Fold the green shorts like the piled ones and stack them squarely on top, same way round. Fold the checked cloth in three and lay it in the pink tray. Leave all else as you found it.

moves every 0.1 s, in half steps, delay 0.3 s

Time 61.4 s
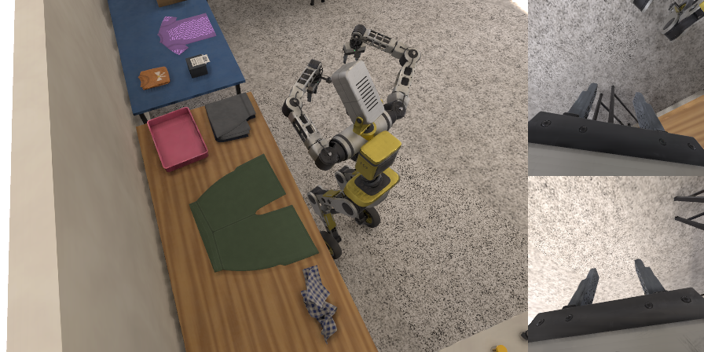C558 R601852654497598517402501480061e667813610 L545869603500600500452500412060e515817539

B509500577
R498500501 B509500579
L498500499 B509501581
B509501582
B509501582
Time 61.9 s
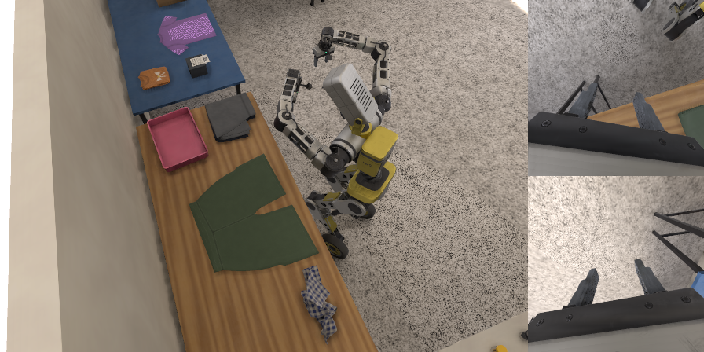C558 R556852651493598516411501454061e633813625 L516869586500600500477500403060e505817518

B509501581
B509501579
B509500575
B508500570
L502500501 B507500565
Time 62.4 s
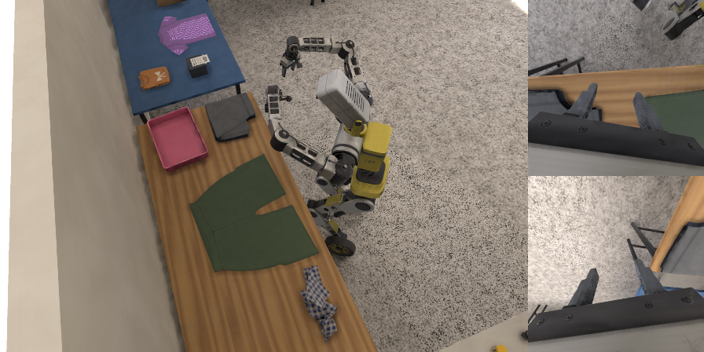C558 R510852633488598513429501430061e591813632 L491870559500600500508500400060e501817490

B507501559
R502500499 B506501552
B505500544
L501500502 B504500536
R501498504 B503500527
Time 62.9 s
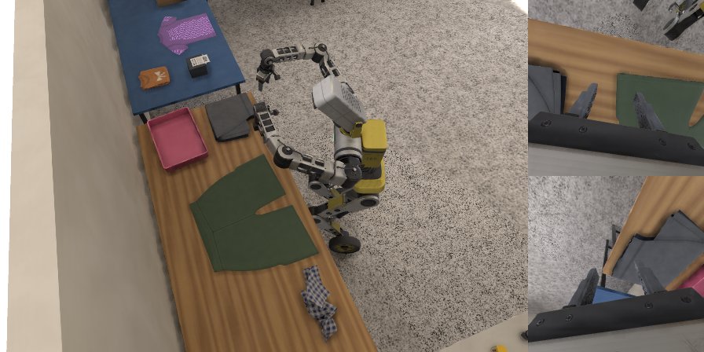C558 R477852609486598510448501414061e555813627 L477870533500600500532500405060e504817468

R501500502 B502500518
B501500509
R503500503 L501500502
hold
hold
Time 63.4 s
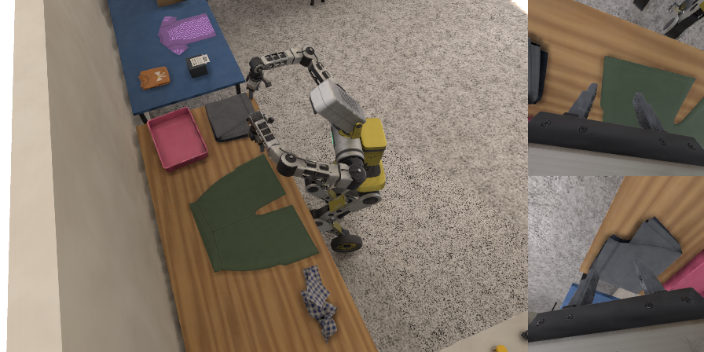C558 R465852596484598508458501409061e538813622 L473870521500600500542500409060e508817458

hold
L502530499
L502560501500498500500
L502574501
L503574503500498500500
